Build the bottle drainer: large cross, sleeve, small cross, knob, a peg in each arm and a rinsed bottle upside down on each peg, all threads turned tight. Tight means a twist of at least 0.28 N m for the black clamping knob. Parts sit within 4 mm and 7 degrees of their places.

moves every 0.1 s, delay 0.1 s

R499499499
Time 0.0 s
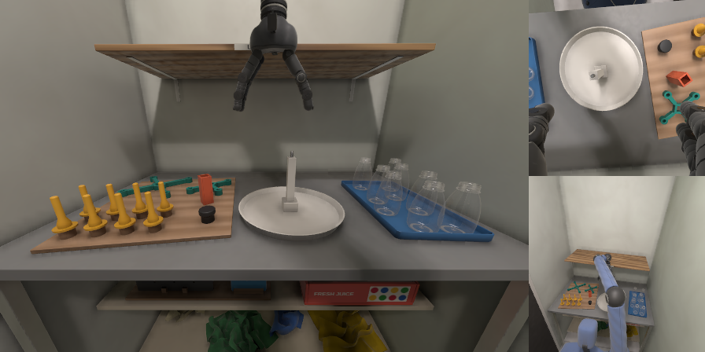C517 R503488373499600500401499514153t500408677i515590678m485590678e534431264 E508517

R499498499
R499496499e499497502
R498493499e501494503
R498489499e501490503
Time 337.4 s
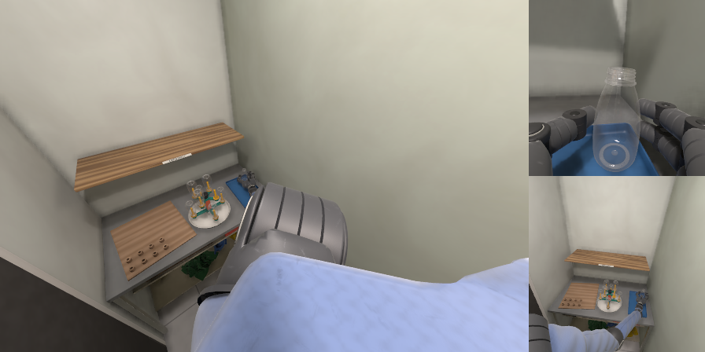C538 R459731543464507593593500536048t500464677i515533678m485536678e499668366 E423538

hold
hold
hold
R500489496
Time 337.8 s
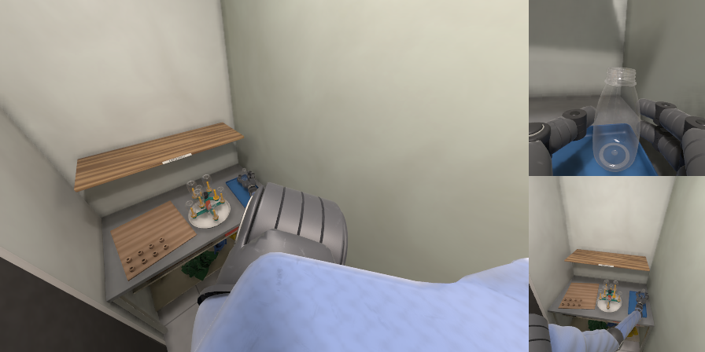C538 R459731543464507593593500536048t500464677i515533678m485536678e499669365 E423538

R500480493501498498500
R500472484501494491500e514514481
R500467474501490485500e526518474
R501466465499486481500
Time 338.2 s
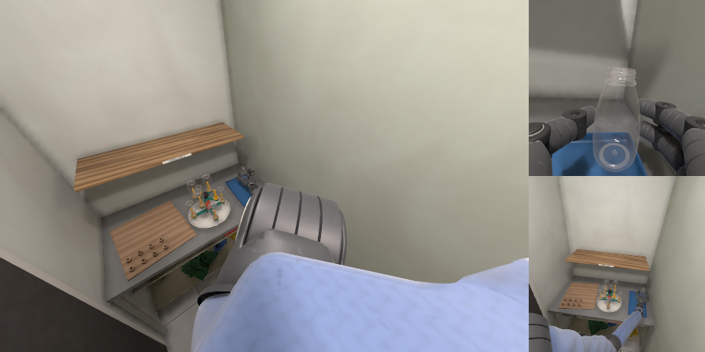C538 R459722539459511591591491541048t500464677i515533678m485536678e502674358 E423538

R501463460497483480500
R500464458500479479500
R498466456505475478500
R495470456510472479500
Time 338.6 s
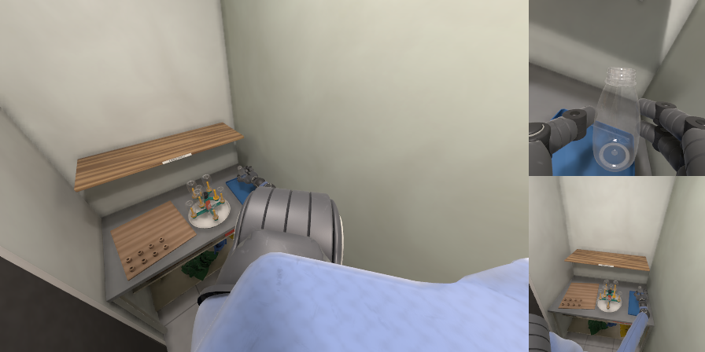C538 R458707522443527578569466563048t500464677i515533678m485536678e524679347 E423538

R494472454515469479500
R493474454520468481500
R492477456525468484500
R492481460528469486500
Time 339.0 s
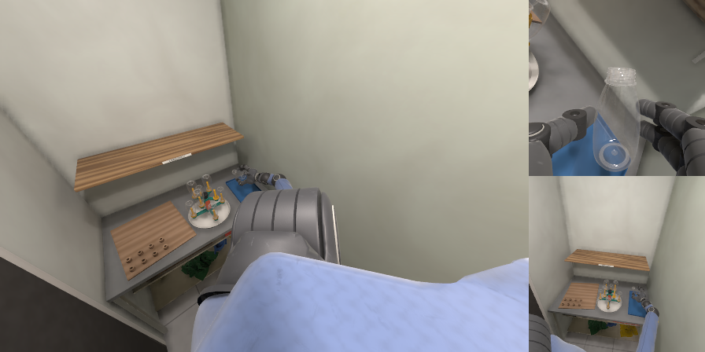C538 R454696502423532556523433570048t500464677i515533678m485536678e552670349 E423538

R492484463531472489500
R492486464534474492500
R492488466537477494500
R493490468538480495500
